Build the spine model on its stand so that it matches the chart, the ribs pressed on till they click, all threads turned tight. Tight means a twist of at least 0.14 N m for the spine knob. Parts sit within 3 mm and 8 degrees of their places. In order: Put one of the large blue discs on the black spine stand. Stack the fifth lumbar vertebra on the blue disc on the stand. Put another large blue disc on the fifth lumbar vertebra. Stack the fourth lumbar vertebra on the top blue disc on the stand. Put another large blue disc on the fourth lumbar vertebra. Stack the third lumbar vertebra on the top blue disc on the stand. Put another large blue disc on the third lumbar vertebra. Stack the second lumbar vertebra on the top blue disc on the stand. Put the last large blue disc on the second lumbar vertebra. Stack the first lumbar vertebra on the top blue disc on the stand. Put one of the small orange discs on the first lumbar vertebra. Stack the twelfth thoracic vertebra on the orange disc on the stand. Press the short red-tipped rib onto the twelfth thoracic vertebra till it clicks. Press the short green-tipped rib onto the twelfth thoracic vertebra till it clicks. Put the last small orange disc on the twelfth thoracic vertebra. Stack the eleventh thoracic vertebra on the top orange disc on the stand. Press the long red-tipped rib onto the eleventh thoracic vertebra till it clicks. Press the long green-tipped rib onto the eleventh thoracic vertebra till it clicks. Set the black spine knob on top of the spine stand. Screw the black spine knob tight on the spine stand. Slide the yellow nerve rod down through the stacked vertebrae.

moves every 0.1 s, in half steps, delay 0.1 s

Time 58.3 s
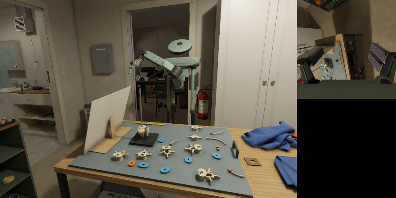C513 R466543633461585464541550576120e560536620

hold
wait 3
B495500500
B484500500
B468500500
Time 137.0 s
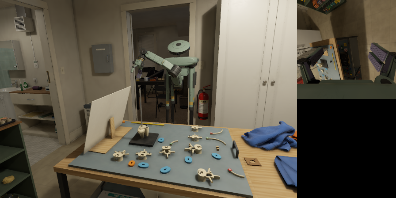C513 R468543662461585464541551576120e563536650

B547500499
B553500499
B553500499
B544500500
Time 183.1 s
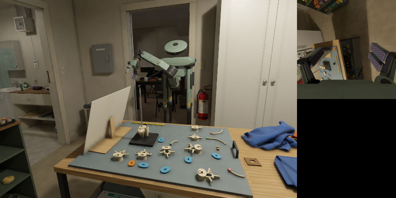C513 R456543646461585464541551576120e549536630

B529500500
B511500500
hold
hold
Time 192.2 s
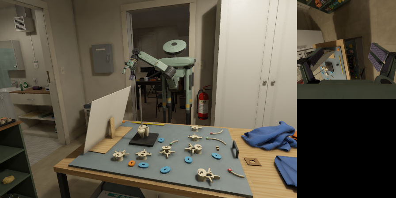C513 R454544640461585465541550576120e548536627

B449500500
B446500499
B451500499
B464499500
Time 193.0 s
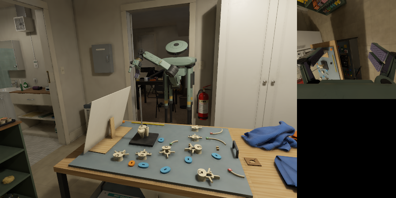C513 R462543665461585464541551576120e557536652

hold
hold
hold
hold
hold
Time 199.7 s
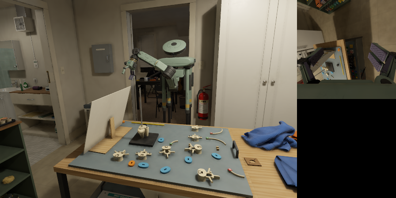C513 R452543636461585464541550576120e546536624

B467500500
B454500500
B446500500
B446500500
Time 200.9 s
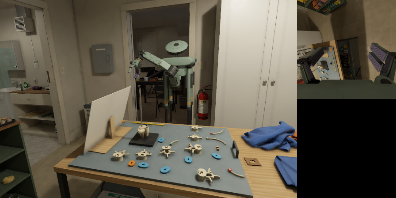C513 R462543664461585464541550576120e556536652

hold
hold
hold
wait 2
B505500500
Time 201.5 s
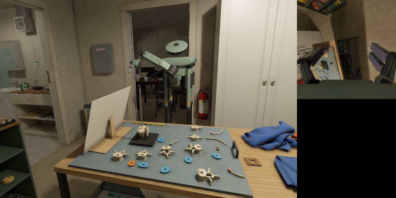C513 R462543665461585464541550576120e556536652

B517500500
B533500500
B546499501
B553499501
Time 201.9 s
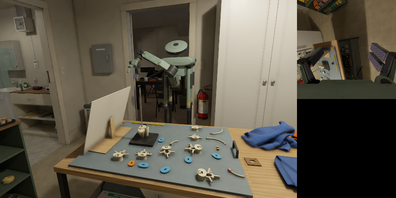C513 R458543654461585464541551576120e552536641

B552499501
B544500500
B529500500
hold
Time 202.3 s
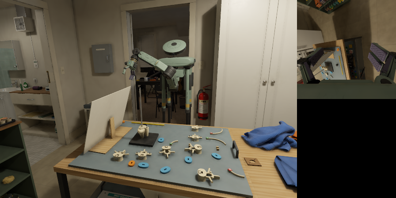C513 R452544636461585465541550576120e546536624

hold
hold
hold
hold
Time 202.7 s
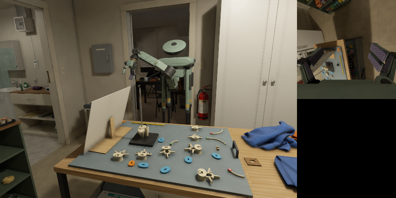C513 R452543637461585464541551576120e546536624

hold
hold
hold
hold
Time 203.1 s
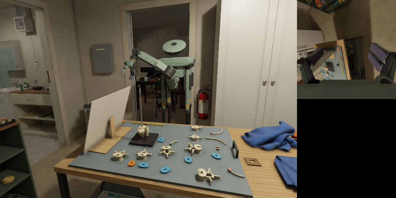C513 R452543637461585464541550576120e546536624

hold
hold
B495500500
B483500500
B467500500
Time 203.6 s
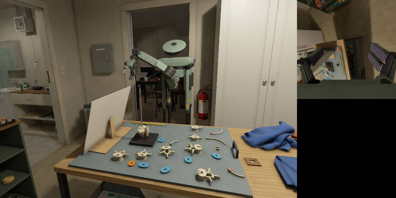C513 R452544637461585465541550576120e546536624

B454500500
B446499499
B448499499
B456500500
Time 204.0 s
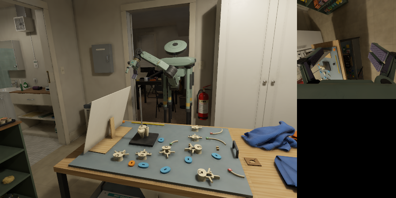C513 R459543658461585464541551576120e553536645

B472500500
B489500500
hold
hold
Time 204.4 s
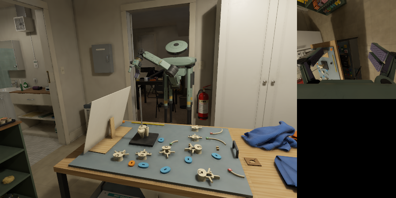C513 R462543665461585464541551576120e556536652

hold
hold
hold
hold
hold
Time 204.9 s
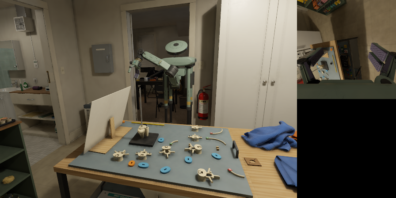C513 R462543665461585464541550576120e556536652

hold
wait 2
B505500500
B517500500
B533499500
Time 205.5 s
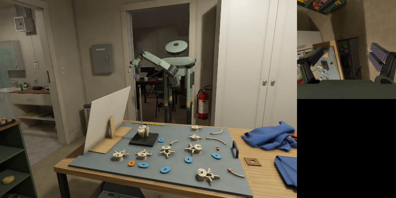C513 R461543663461585464541551576120e555536649

B546499501
B553499501
B552499500
B544499500
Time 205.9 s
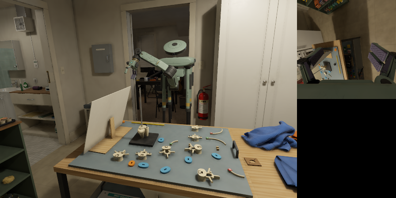C513 R455543646461585464541551576120e550536636

B529500500
hold
hold
hold
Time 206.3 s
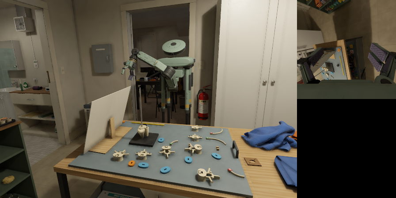C513 R451543636461585465541550576120e545536623

hold
hold
hold
hold
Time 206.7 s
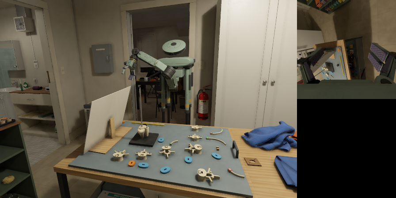C513 R451543637461585464541550576120e545536624

R510498490504488501500
R523496480508476503500
R538490468513460507500
R548488458516450510500
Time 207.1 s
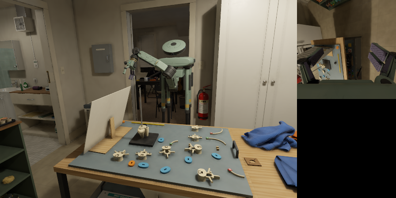C513 R454543634464586464531548582120e547535624

R555488451517442511500
R554488452516440510500
R554486452516438510500e528490503
R554486452513438510500e527492502
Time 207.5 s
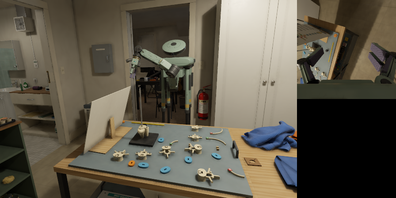C513 R466539623474588460485537592120e555533624

R557488449511438511500
R555488451508438511500
R555488451507438513500
R553488454506440511500
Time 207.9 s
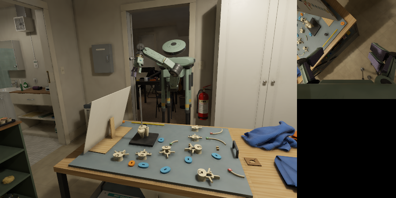C513 R476537614483589458448528581120e560531624

R553488454504440513500
R553488454501442513500e534478517
R544488462500452511500e530478519
R531492472500466508500
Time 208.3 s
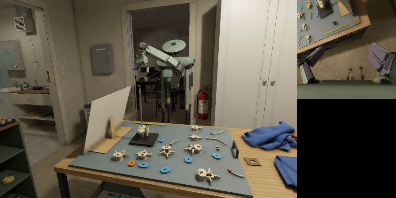C513 R488535603494589455415519550120e569527627

R516496485499482504500
hold
hold
hold
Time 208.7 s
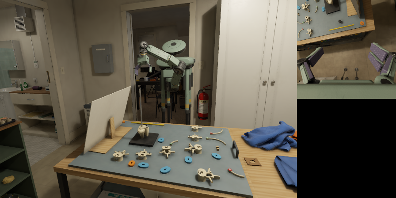C513 R490534601496589455411518543120e570526628

hold
hold
hold
R500500503
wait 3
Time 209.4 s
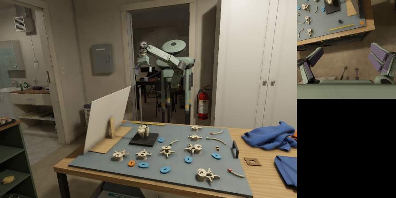C513 R490534602496589454411518543120e570526628

B503500500
B514500500
B530500500
B545500500
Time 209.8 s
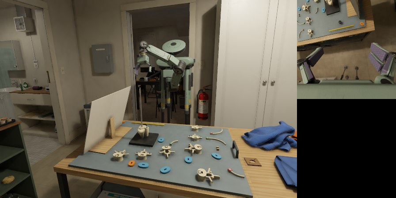C513 R488533598496589454412518543120e568526623

B556499500
B561499500
B558499500
B551500500
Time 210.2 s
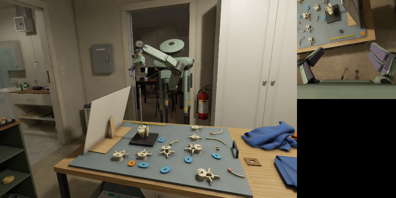C513 R479534575496589455412518543120e559526601

B539500500
B523500500
R501496504
hold
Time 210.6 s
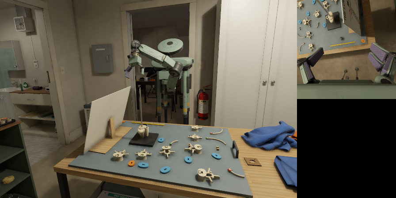C513 R475534563496589455412518543120e555526591

hold
hold
hold
hold
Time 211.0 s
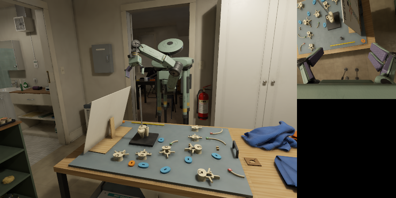C513 R476534564496589455412518543120e556526591

hold
B497500500
B488500500
B473500500
B458500500
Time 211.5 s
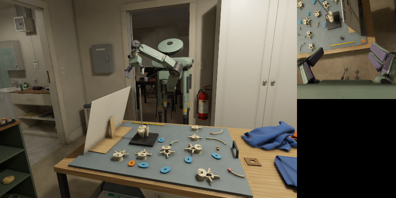C513 R476535565496589455412518543120e556526592

B446500500
B441500500
B441500500
B448500500
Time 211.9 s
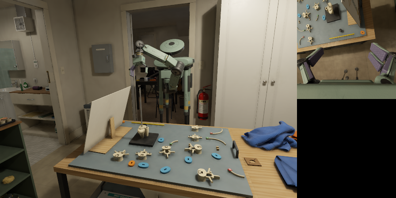C513 R485534588496589454412518543120e565526617

B458500500
B474500500
B489500500
hold
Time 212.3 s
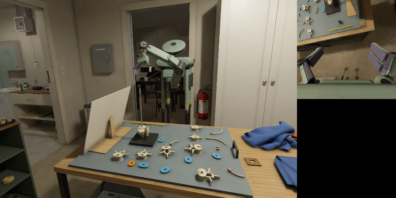C513 R490533602496589454411518543120e570526628

hold
hold
hold
hold
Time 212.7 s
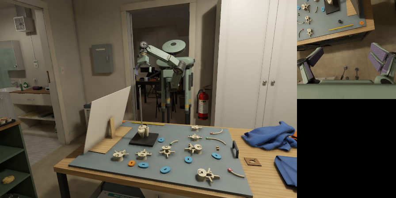C513 R490534602496589454411518543120e570526628

hold
B501500500
B510500500
B524500500
B540500500
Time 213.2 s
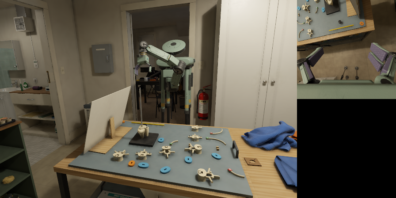C513 R489533599496589454412518543120e568526624

B552500500
B559500500
B560500500
B554500500
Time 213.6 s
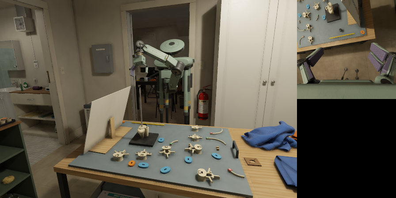C513 R481534580496589454411518543120e562526609

B543501500
B530501500
B514500500
hold
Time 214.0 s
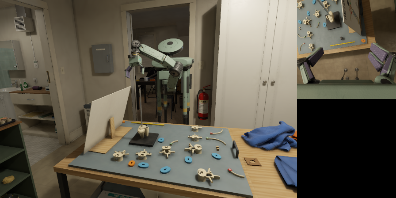C513 R476534563496589455412518543120e555526590

hold
hold
hold
hold
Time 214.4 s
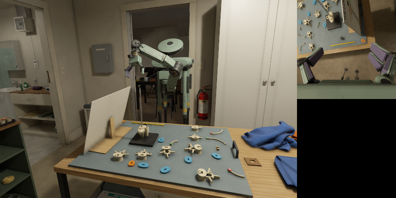C513 R476534564496589455411518543120e556526591

hold
B499500500
B492500500
B479500500
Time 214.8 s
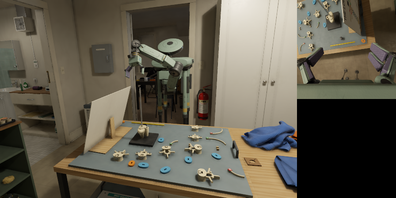C513 R476534565496589455412518543120e556526592

B464500500
B451500500
B443500500
B440500500
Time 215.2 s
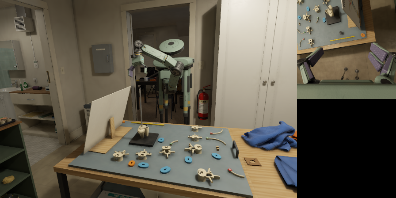C513 R481534579496589455412518543120e560526603

B443500500
B454500500
B467500500
B484500500
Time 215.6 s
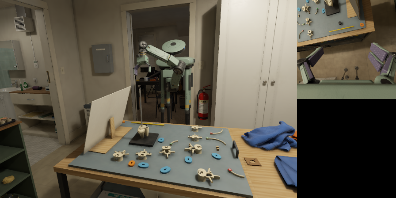C513 R489534600496589454411518543120e568526625

hold
hold
hold
hold
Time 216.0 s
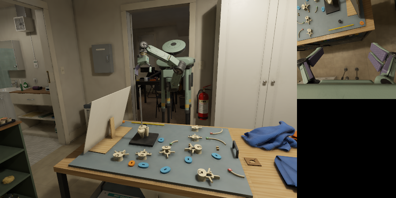C513 R490534602496589455411518543120e570526628

hold
hold
hold
B506500500
B518500500
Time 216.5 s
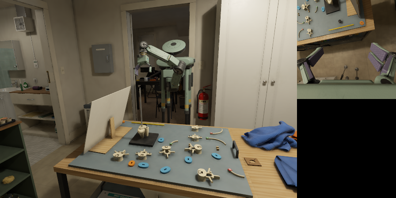C513 R490534602496589454412518543120e570526628

B534500500
B548500500
B557500501
B559499501
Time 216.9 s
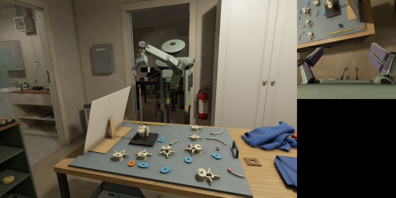C513 R485534588496589454411518543120e563526611

B557499500
B549500500
B536500500
B520500500
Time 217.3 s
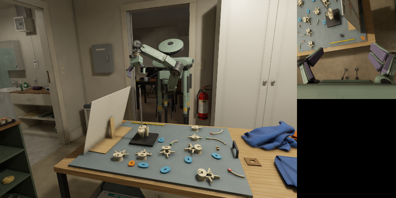C513 R477535566496589455411518543120e556526592

hold
hold
hold
hold
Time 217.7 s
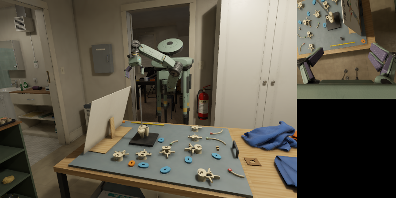C513 R476534564496589455411518543120e555526590

hold
hold
hold
B496500500
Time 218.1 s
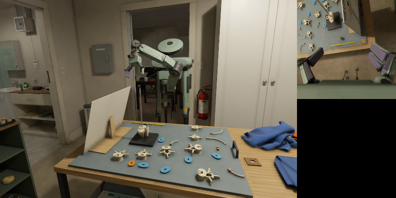C513 R476534564496589454411518543120e555526591

B485500500
B470500500
B455500500
B444500499
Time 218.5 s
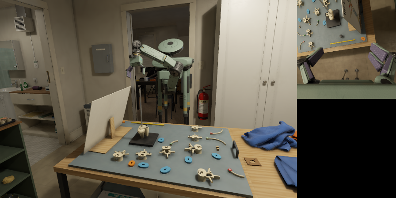C513 R479534574496589455411518543120e559526601

B441500499
B442500499
B450500500
B461500500
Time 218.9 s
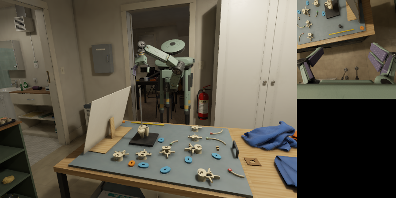C513 R488534597496589454412518543120e567526623

B475500500
hold
hold
hold
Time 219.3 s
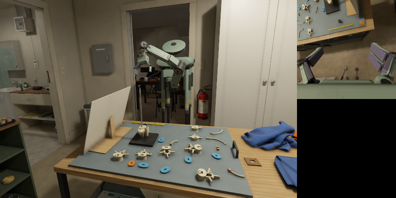C513 R490534603496589454412518543120e570526629

hold
hold
hold
hold
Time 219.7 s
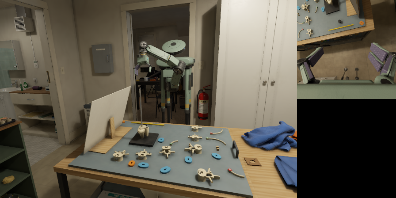C513 R490534602496589454412518543120e569526628

B502500500
B511500500
B525500500
B541500501
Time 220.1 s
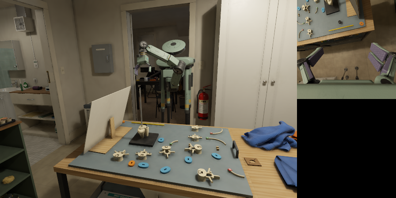C513 R488533599496589454412518543120e568526624

B553500501
B558500501
B560500500
B554500500
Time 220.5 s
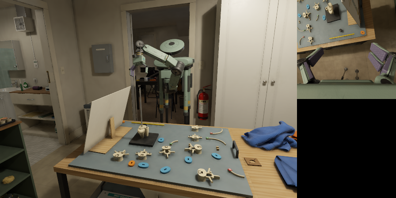C513 R481534579496589454411518543120e562526608

B543500500
B529500501
B513500500
hold
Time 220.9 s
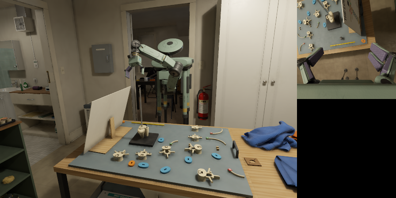C513 R475534563496589455411518543120e555526590

hold
hold
hold
hold
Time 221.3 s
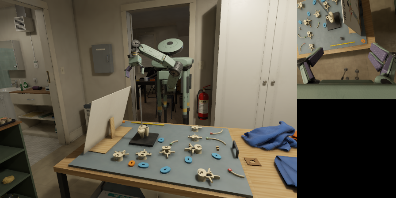C513 R476534564496589455411518543120e555526590

hold
B499500500
B492500500
B479500500
B464500500
